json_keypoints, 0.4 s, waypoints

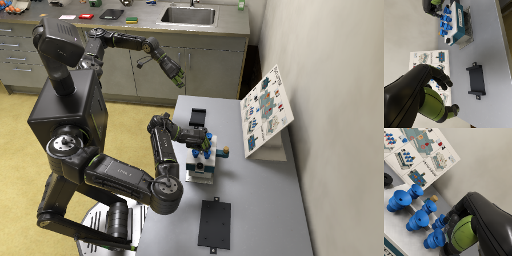R 482 -88 148, 39 -21 -90, 92 -2 40, 0, tips 21 44 80, 16 58 127, 6 43 75, -10 40 66, -22 38 60. L 427 330 201, 50 18 -85, -34 94 0, 39, tips 16 -20 124, 23 -73 125, 7 -74 125, -10 -40 66, -21 -39 59. Base. Camera 333 -746 938, 11 71 -70, 99 -14 1
{"right": {"points": [435.9, -62.4, 255.2, 473.3, -87.9, 143.6, 491.6, -88.2, 151.6], "thumb": [21.3, 44.3, 80.1], "index": [15.6, 57.7, 127.0], "middle": [5.8, 43.1, 74.6], "ring": [-10.2, 40.1, 66.0], "little": [-22.3, 38.4, 60.0]}, "left": {"points": [367.2, 308.4, 302.6, 417.3, 357.1, 200.8, 437.0, 302.0, 201.0], "thumb": [15.6, -19.9, 124.4], "index": [23.3, -73.3, 125.1], "middle": [6.6, -73.6, 125.1], "ring": [-10.0, -40.1, 65.9], "little": [-21.2, -39.0, 59.5]}, "base": [0.0, 0.0, 0.000]}

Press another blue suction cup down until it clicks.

{"right": {"points": [435.1, -63.5, 238.2, 468.8, -89.8, 125.6, 487.4, -90.0, 133.0], "thumb": [20.7, 44.6, 79.9], "index": [18.4, 43.0, 122.8], "middle": [5.8, 43.1, 74.5], "ring": [-10.2, 40.1, 65.9], "little": [-22.6, 38.4, 60.2]}, "left": {"points": [368.1, 307.7, 302.8, 418.1, 356.3, 200.9, 437.6, 301.6, 201.0], "thumb": [16.2, -20.1, 124.7], "index": [23.3, -72.7, 125.1], "middle": [6.5, -72.8, 125.0], "ring": [-10.0, -40.2, 65.8], "little": [-21.4, -39.5, 59.1]}}
